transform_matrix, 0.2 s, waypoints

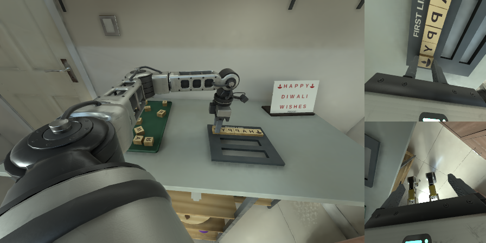R 386 -116 184, 0 0 -100, 0 -100 0, 110. L 467 298 46, 0 0 -100, -68 -73 0, 33. Base. Head 52 37. Camera 93 68 390, 49 63 -61, 79 -62 0
right matrix: 1.000 -0.003 0.000 0.386 -0.003 -1.000 0.000 -0.116 0.000 0.000 -1.000 0.184; gripper: 0.110
left matrix: 0.731 -0.682 0.000 0.467 -0.682 -0.731 0.002 0.298 -0.002 -0.002 -1.000 0.046; gripper: 0.033
base: 0.000 0.000 0.000
head: 0.907 0.651

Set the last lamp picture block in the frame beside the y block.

left matrix: 0.731 -0.682 -0.001 0.468 -0.682 -0.731 0.003 0.299 -0.003 -0.002 -1.000 0.038; gripper: 0.020
